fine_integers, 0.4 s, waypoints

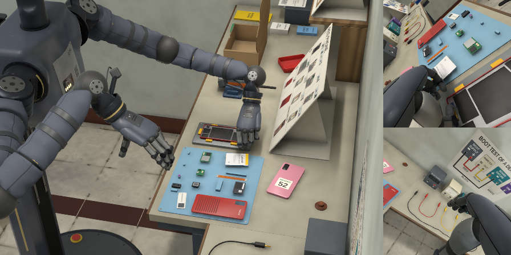R 429 -281 366, 0 0 -100, 100 0 0, 96, tips 15 -12 123, 21 106 124, 4 106 125, -13 107 122, -28 104 102. L 576 239 13, 0 1 -100, 1 100 1, 15, tips 17 -25 108, 18 -67 108, 6 -43 74, -10 -40 66, -21 -39 60. Base. Camera 841 -1369 1339, -21 76 -61, 97 23 -4
42935,-28123,36603,-22217,-22205,12,9600,1493,-1205,12306,2112,10565,12424,394,10633,12532,-1255,10668,12163,-2816,10435,10223,57593,23864,1252,195,31408,79,1513,1740,-2523,10755,1767,-6726,10758,608,-4346,7398,-1001,-4050,6609,-2145,-3922,5955,0,0,0

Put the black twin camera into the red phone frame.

42890,-28161,36645,-22216,-22207,14,9600,1492,-1200,12307,2112,10562,12425,393,10631,12533,-1256,10666,12164,-2816,10434,10224,54409,20009,3252,-4157,31146,124,1817,1691,-2291,10656,1739,-6914,10753,605,-4355,7396,-1005,-4055,6586,-2074,-3949,5845,-61,0,-8
